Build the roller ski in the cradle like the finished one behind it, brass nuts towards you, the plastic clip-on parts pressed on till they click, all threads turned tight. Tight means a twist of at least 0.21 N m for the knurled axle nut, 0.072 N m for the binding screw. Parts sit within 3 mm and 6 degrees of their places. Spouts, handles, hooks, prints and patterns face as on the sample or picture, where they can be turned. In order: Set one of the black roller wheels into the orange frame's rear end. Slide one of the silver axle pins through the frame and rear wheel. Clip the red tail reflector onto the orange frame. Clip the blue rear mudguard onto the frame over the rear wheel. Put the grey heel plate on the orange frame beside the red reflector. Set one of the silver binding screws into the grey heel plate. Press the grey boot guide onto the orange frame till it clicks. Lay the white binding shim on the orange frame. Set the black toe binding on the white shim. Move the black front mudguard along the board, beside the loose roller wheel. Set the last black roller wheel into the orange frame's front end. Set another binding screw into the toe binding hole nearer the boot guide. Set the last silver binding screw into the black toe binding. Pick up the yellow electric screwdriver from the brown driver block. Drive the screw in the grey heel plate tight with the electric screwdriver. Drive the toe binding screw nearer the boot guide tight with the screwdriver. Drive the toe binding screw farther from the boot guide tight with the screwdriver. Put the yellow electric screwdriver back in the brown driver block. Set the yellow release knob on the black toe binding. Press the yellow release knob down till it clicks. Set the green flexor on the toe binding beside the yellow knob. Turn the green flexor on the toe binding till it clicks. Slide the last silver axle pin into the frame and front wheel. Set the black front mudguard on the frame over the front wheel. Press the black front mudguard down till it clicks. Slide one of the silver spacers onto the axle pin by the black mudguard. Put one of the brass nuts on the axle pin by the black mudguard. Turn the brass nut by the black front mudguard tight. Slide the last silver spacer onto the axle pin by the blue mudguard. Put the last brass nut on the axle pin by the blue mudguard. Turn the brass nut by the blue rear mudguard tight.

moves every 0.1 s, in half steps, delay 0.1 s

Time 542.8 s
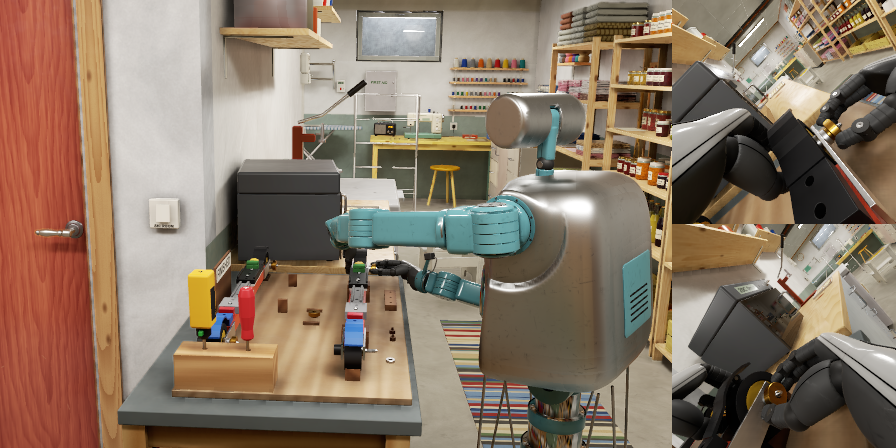C512 R531636739400500506506501600025t515522625i524561626m507563625e644647687 L512635739502594534494534406006t514467624i515438625m507454562e520583631

Ri500499499m500495500
Rt500503500i500497499m500499500
Rt501516497i498492497m499495497
Rt502526493i497487496m499491495
Rt502526492i497486495m499489494
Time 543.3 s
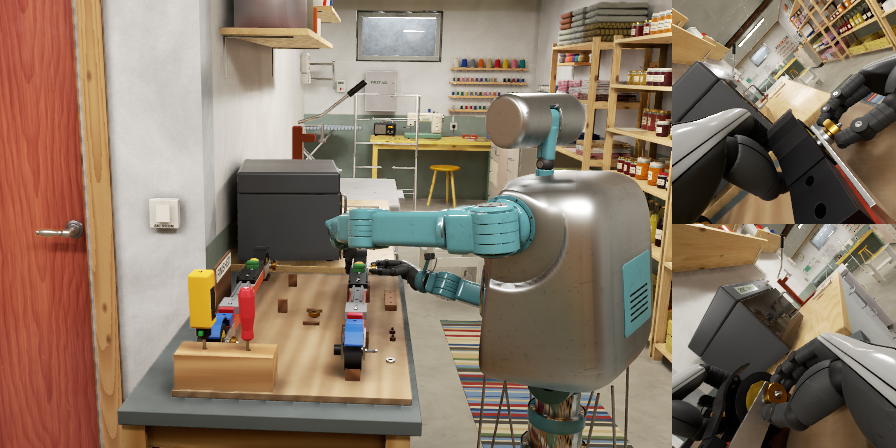C512 R531636739400500506506500600021t515523625i524559626m506560625e644647687 L512635739502594534494534406006t514467624i515438625m507454562e520583631

Rt502525492i497485495m499488495
hold
hold
Rm500489495
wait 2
R500502500
R501502498
hold
Rt502528491i497484493m500488494
Rt502531489i496482492m500486493
R500502500t503534487i496481491m499485492
Ri496481492m499485492
R500502500496500501500
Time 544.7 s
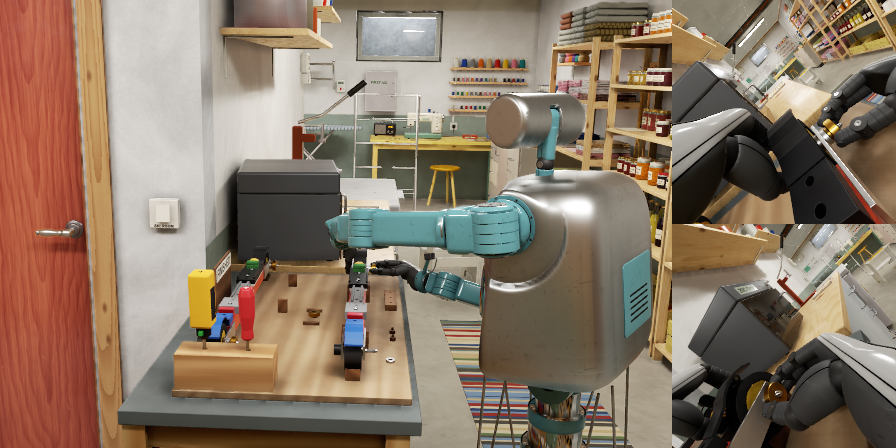C512 R531636739400500506506501600019t515525624i524558626m506559625e643647686 L512635739502594534494534406006t514467624i515438625m507454562e520583631

R500502500487500500500
R502502501479500501500
R502502501470500501500
R500502500464500501500t503530490i494482493m499487494
R500504500461498502500t505531488i494482492m499486493
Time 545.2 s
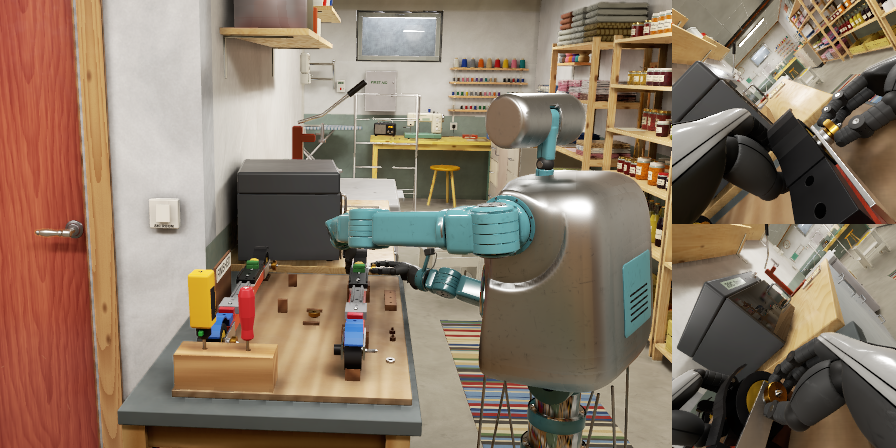C512 R531637739400500506506515599017t513525624i526558626m506558625e644647689 L512635738502594534494534406006t514467624i515438625m507454562e520583631

R500504500460498501500t507533488i494481492m499485493
R500506500460500501500
R501508498460500501500t511533488m500484492e498496518
R501508498458500501500
R501506498458498501500t515532488
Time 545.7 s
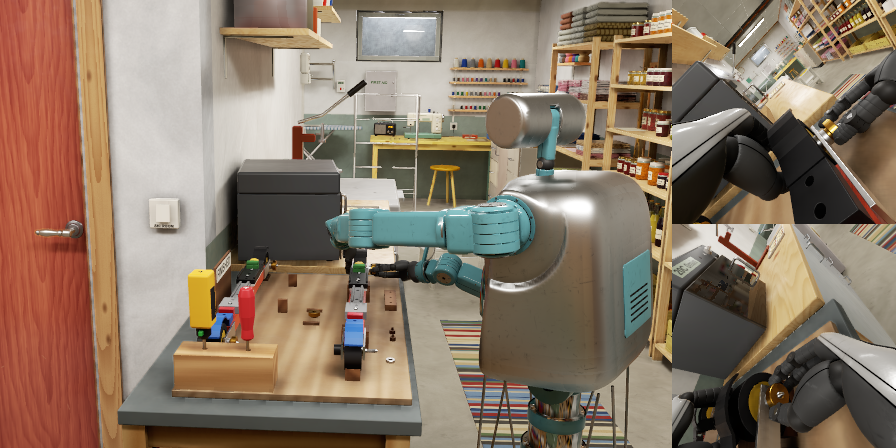C512 R531636739400499506505548588016t507526623i525557626m506559625e643645693 L512635738502594534494534406006t514467624i515438625m507454562e520583631

R501502498460498501500
R501502498460500501500
R501500498459500503500t516533488i495481491
R500500500461500504500e491494514
R502498501463500503500t518533488i493481491
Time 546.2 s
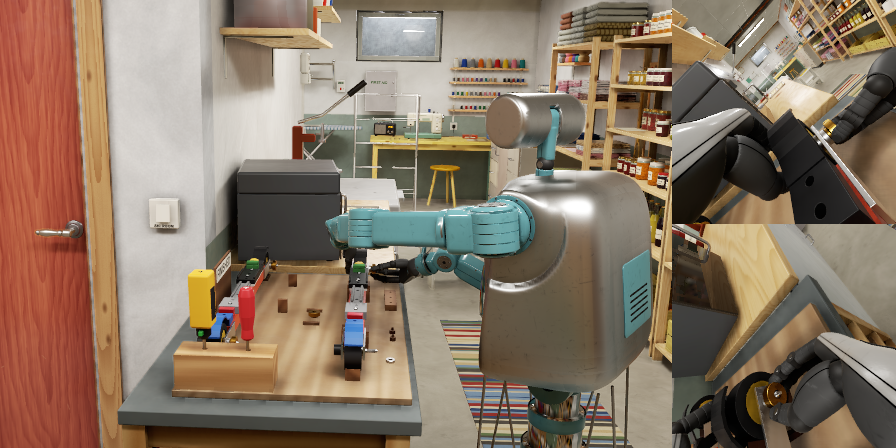C512 R531638739400500506504576564015t507527623i526556626m508558625e641645696 L512635738502594534494534406006t514467624i515438625m507454562e520583631

R503496503472500501500t518531488i490480490m498489494
R501498503480500502500t520531487
Ri501479491m499494497
hold
Ri496477489m499497498
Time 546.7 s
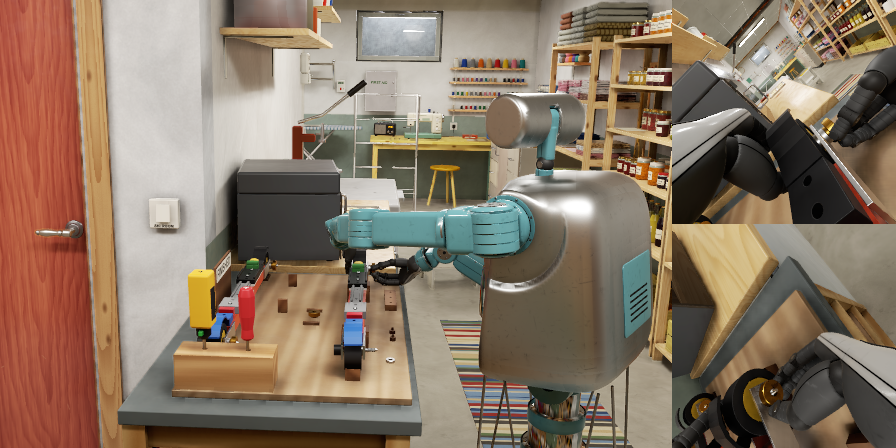C512 R531638737400501505503588547010t510529623i523558626m506550621e639644697 L512635738502594534494534406006t515467624i515438625m507454562e520583631

Ri490475487m500503501
hold
Rt509516496i496486495m500502502
R504496514t501500500i503498499m500499499
R505498510t501499500i504500500m500500499
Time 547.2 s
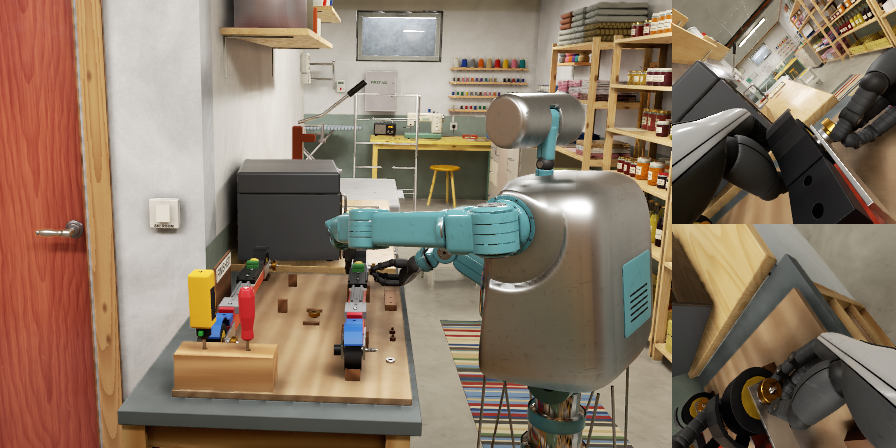C512 R531638737400501505503589546008t511530623i525559626m506547620e639644697 L512635738502594534494534406006t515467624i515438625m507454562e521583631

R506500506t502499500i502501500m500502500
R514502502t503499500i502501500
R525504502t503498500i501502499m501504501
R533504502t504492500i500510498m501518503
R537504502t504486501i497516498m501527505
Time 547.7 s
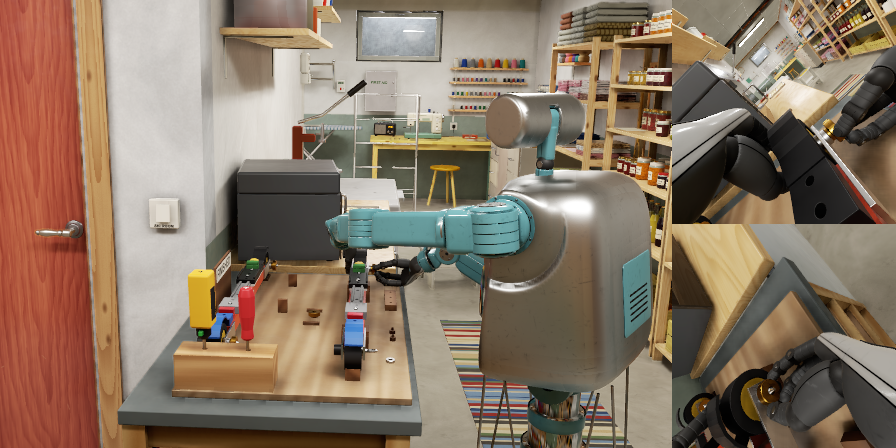C512 R533638737400500505502589546012t511526623i530562626m506546619e641644696 L512635739502594534494534406006t514467624i515438625m507454562e520583631

R534506500t502490501i496515499m502533505
R528514503t501496501i497507501m501536504
R523520506t500502500i496501501m499534502
Rm499532501
Ri498499500m498529499
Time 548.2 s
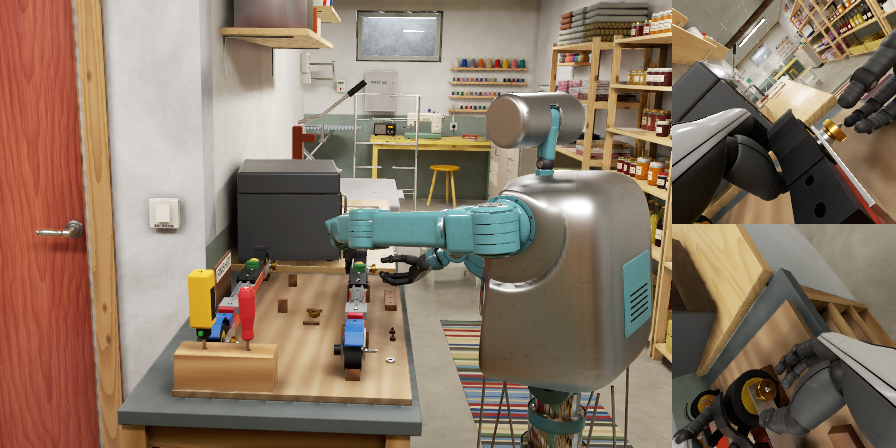C512 R537635735400497505500588547041t515516624i526576625m508569624e645645696 L512635738502594534494534406006t514467624i515438625m507454562e521583631

Rm497527499
Rm496526498
Rm495525498 Lt505474489i505527488
R520526509 Lt502491497i502510497
R520516509 L501500504t500501500i500499500
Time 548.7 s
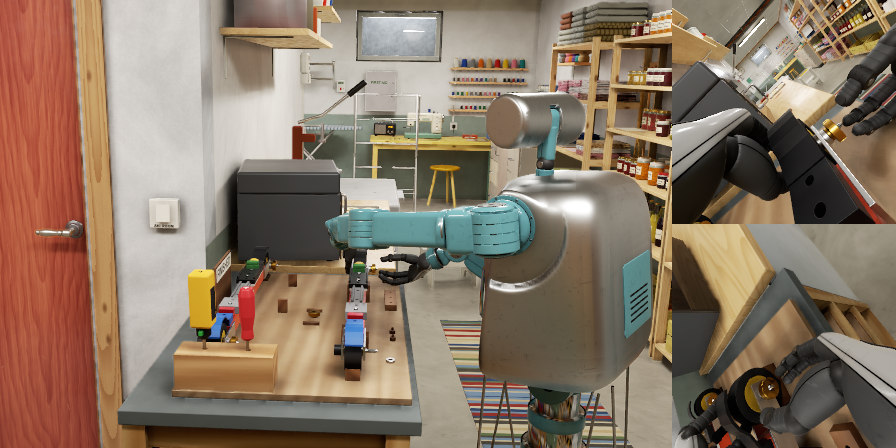C512 R537634735400496504499588548043t515518624i524576625m507577626e645645696 L512635738502594534494534406006t514467624i515438626m507454562e521583631

R522498509496502492500m496521497e509498511 L499492504t500501500i500499500
R520480509500500494500e503494522 L494482504t500501500i499498500
R520466509507496492500m498510498e505490531 L489460503t500501500i499498500
R520456511515488492500m500499500 L487438502t500504499i499494500m500501502
R520456511522482490500m503483502 L489420501t501509500i500492500m500502506
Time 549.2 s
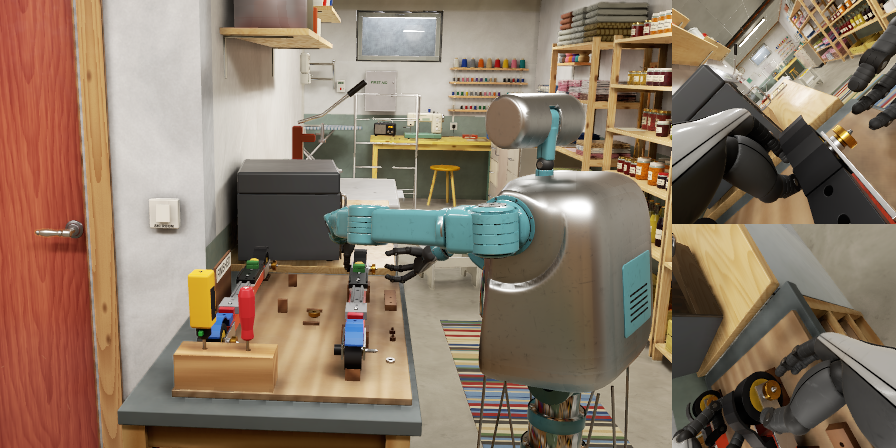C512 R541629737400502502503586550053t515518624i524576625m503597623e646644700 L510629739502594534494534406012t514471624i515435626m507454562e520581631

R523464514527478488500m503480502 L494418500t501508500m500501504
R523466512528478486500m502484501 L497432501m500501507
R523466512527476488500m501492500 L500454500t500501500m499500506e500468500
R523466512527476488500 L500478500m499500506
R525466513527476488500 L500492500
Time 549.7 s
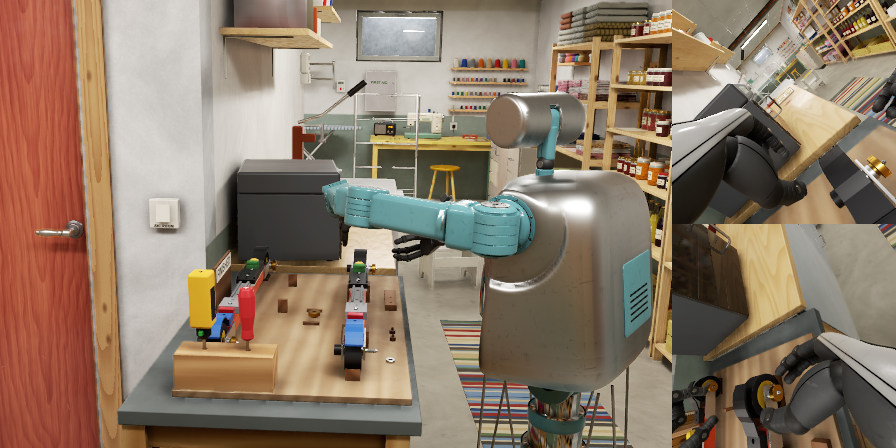C512 R547619739402515484499572570043t515518624i524576625m506577625e651638714 L509612739502594534494534406022t515479624i515427626m506457571e519571630

R524468510528476486500m500499500 Lm500500502
R522466509528476486500
R522466509527476488500
R524466510527476488500
R524466510527478488500
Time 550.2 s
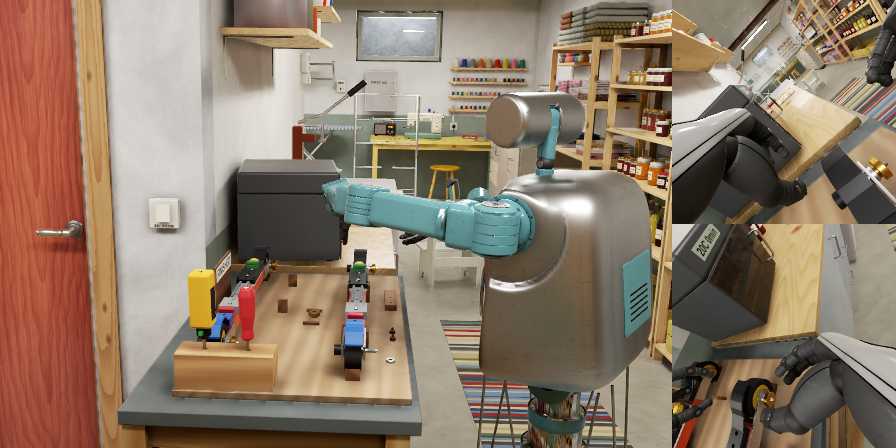C512 R554611741410532469490553584042t515518624i524576625m506575625e657628727 L509612739502594534494534406022t515479624i515427626m506457574e519570630

R522466509527478488500
R522466509527476488500e521452538
R522466509528476486500
R522466509528476486500
R522466509527476488500
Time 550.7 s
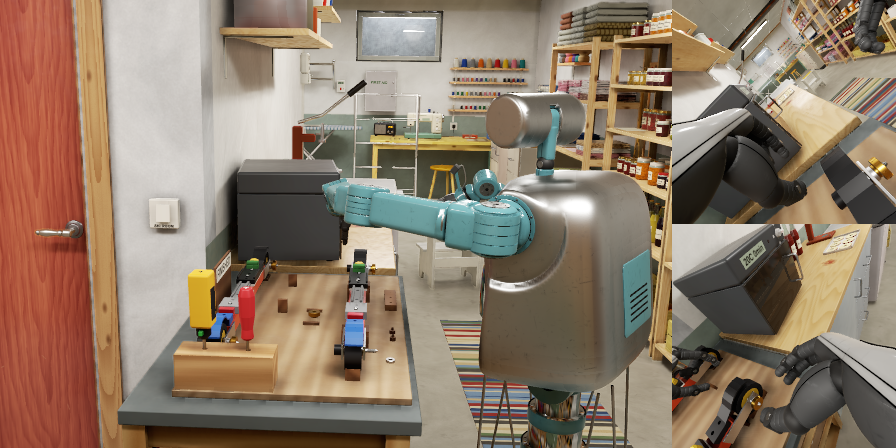C512 R560603743423551462476532592042t515518624i524576625m506575625e662616737 L509612739502594534494534406022t515479624i515427626m506457574e519570630

R522466509527476488500
R523466507527476488500
R523466507527476488500
R523466507527478488500
R523466507528478486500
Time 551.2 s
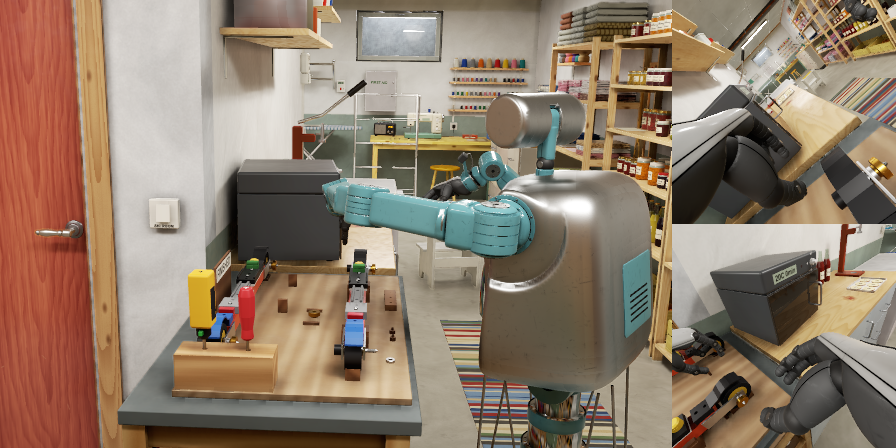C512 R567595745438569462459513590042t515518624i524576625m506575625e665605743 L509612739502594534494534406022t515479624i515427626m506457574e519570630

R521466507528476486500
R521466507527476488500
R521468507527476488500
R522468505528476486500
R522466505528476486500
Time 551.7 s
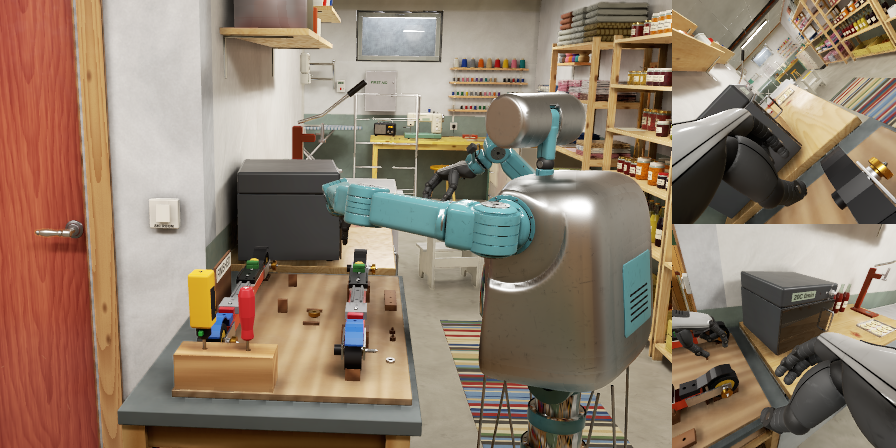C512 R574586747455584470441497580042t515518624i524576625m506575625e666596747 L509612739502594534494534406022t515479624i515427626m506457574e519570630

R523468506527478488500
R523468506527478488500
R522468505527476488500
R522468505528476486500
R522468505528476486500
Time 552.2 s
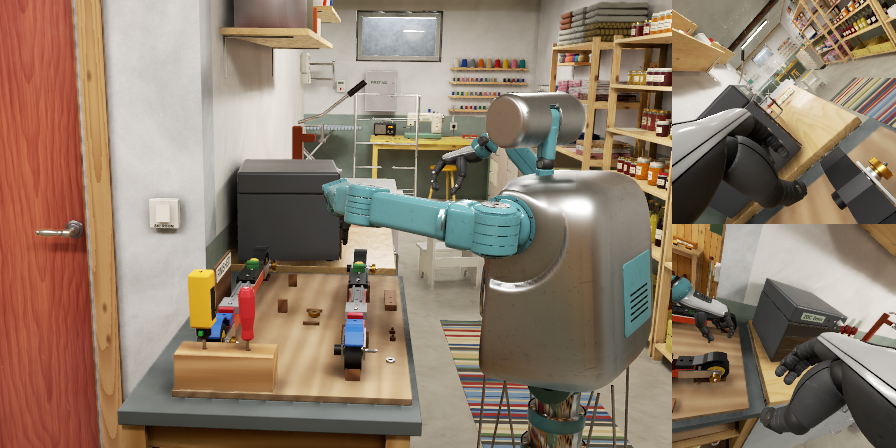C512 R580578749470594485424486564042t515518624i524576625m506575625e665588749 L509612739502594534494534406022t515479624i515427626m506457574e519570630

R522468503527478488500
R522470503527478488500
R522472505525478489500
R516478503518484491500
R510486501511490493500
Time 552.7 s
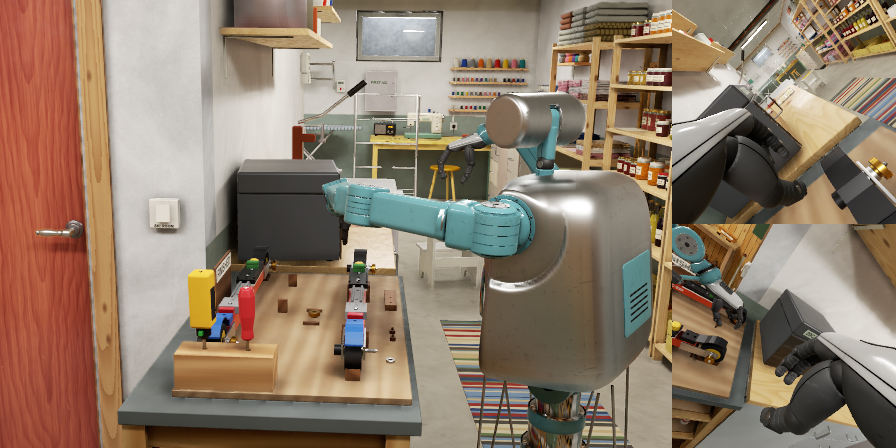C512 R586570751482598503412482543042t515518624i524576625m506575625e664582750 L509612739502594534494534406022t515479624i515427626m506457574e519570630

R504494501505496497500
hold
R500500500500500500500
hold
hold
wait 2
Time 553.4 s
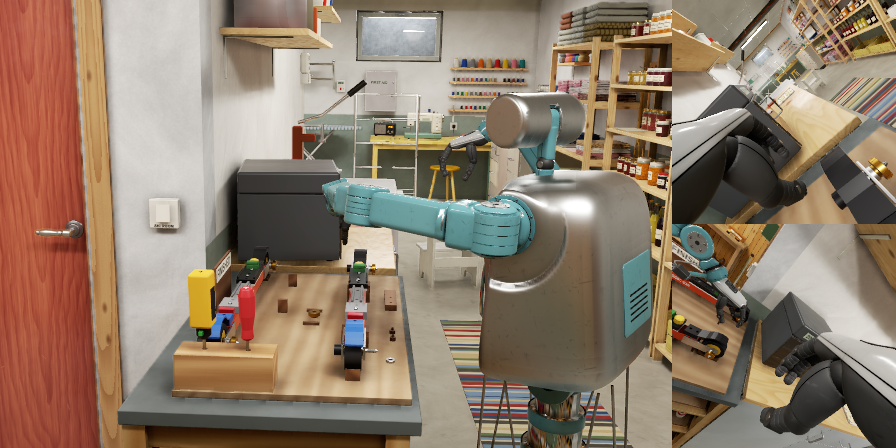C512 R587569751484599506410483540042t515518624i524576625m506575625e663580751 L509612739502594534494534406022t515479624i515427626m506457574e519570630

L501498498
hold
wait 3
B500497505
B500494513
B501490521
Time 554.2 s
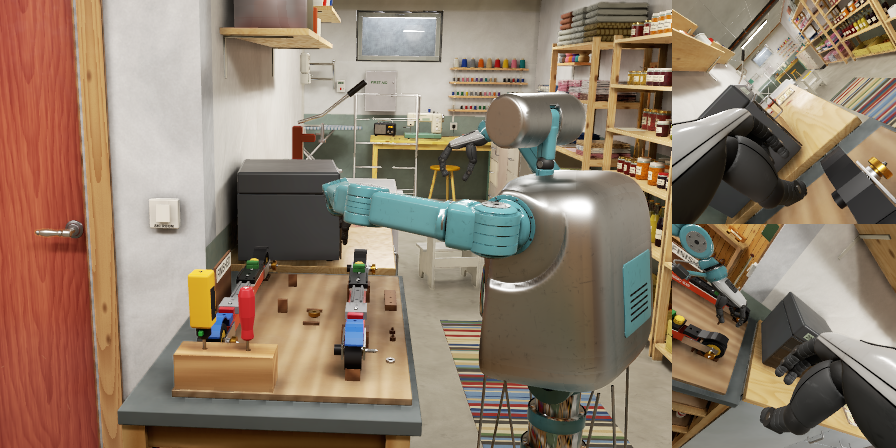C512 R587569751484599506410483539042t515518624i524576625m506575625e663580751 L509612738502594534495534406022t515479624i515427626m506457574e519570630

B501487530
B502483538
B502479546
B502476553
B503473560
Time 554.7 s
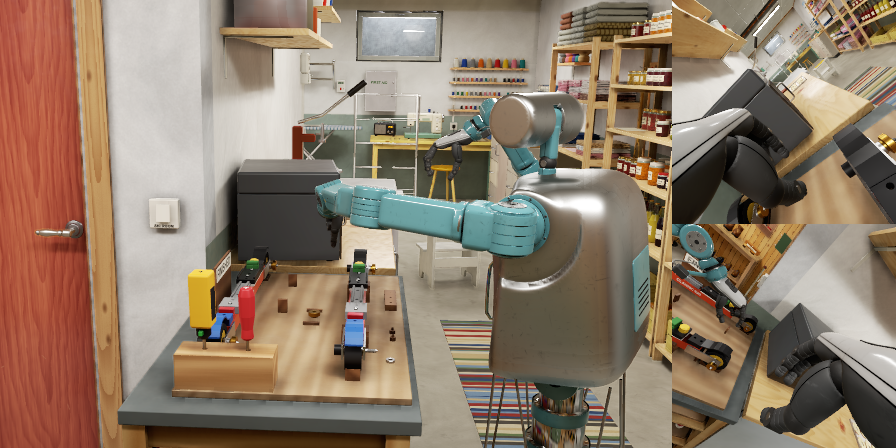C512 R575569752483599504405483528042t515518624i524576625m506575625e650580761 L499612729497594534506534406022t515479624i515427626m506457574e522570623

B504471565
B504469570
L500502500 B504467574
B504466578
B504465580
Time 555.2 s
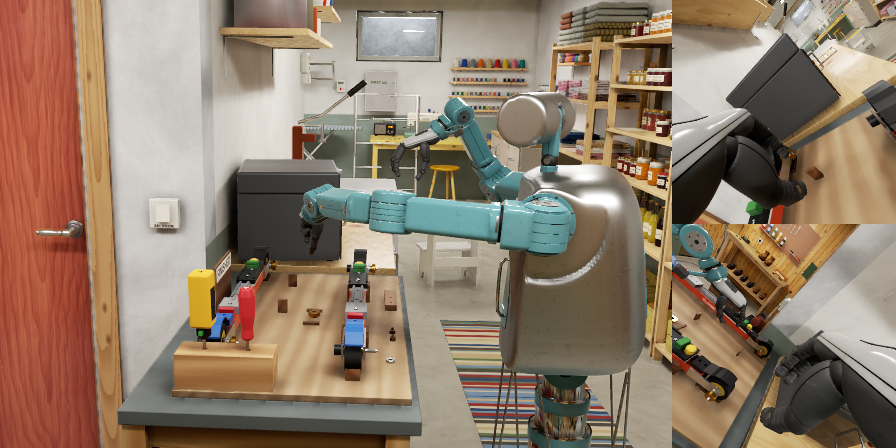C512 R551569749483599500401483503042t515518624i524576625m506575625e621580777 L483612708489594532530534411022t515479624i515427626m506457574e533570610

B504464580
B505464580
B505464580
B504465579
B504467576
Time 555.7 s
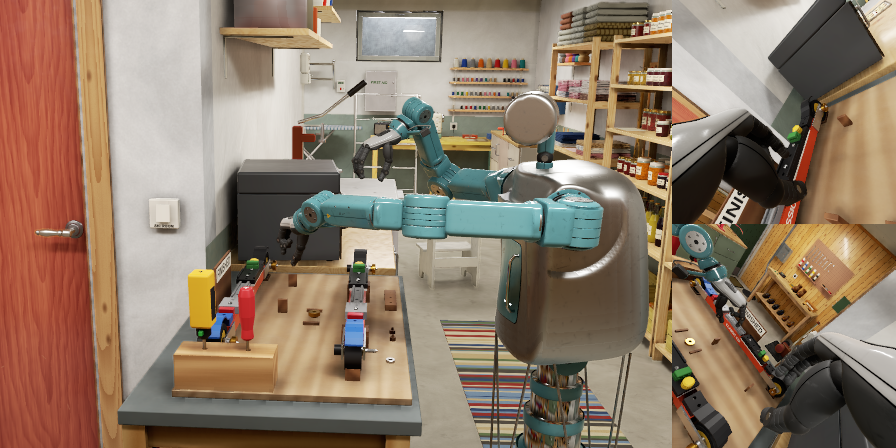C512 R524569737484599495405483473042t515518624i524576625m506575625e583580785 L472612677479594527555534424022t515479624i515427626m506457574e549570599

B504468571
B504470567
B503473562
B502475555
B502478548
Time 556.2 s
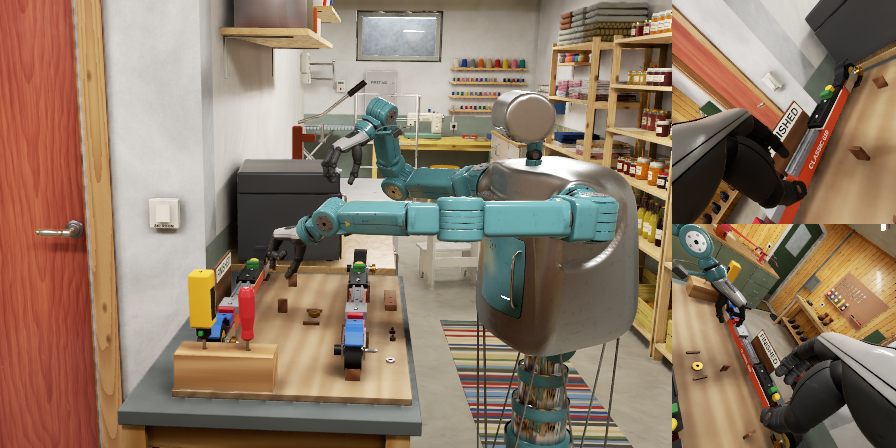C512 R504569720486599491416483449042t515518624i524576625m506575625e548580782 L470612649473594521574534442022t515479624i515427626m506457574e565570594

B502482541
B501486533
B501489525
B501493516
B500497507
